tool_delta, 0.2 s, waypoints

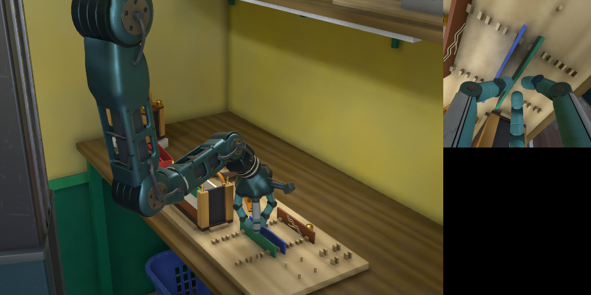R 79 737 1246, 6 100 3, -85 6 -52, 16, tips 0 -16 152, 14 8 152, -14 8 152. Base. Camera 813, 0 39 92, 100 1 0

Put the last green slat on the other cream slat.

R501500514500500500501t500500500i500500500m500500500 B500500500
